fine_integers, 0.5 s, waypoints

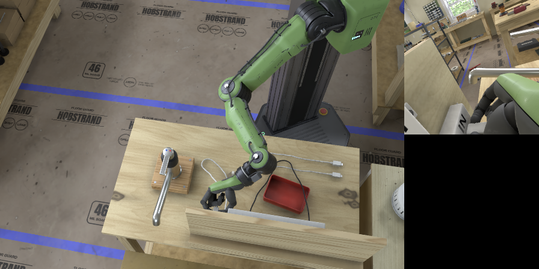R 481 -678 148, 67 -49 -56, -62 -78 -5, 3, tips 13 36 105, 18 62 109, 6 45 62, -11 43 56. Base. Camera 857 -815 1393, -46 14 -88, 36 93 -4
48081,-67789,14765,24034,-8752,13104,261,1323,3573,10532,1809,6158,10935,608,4511,6210,-1071,4310,5611,0,0,0

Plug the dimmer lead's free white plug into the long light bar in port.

48100,-67931,14124,24743,-6297,12416,353,1695,2747,10650,1706,6677,10721,609,4184,7156,-950,4079,6513,4,-1,2
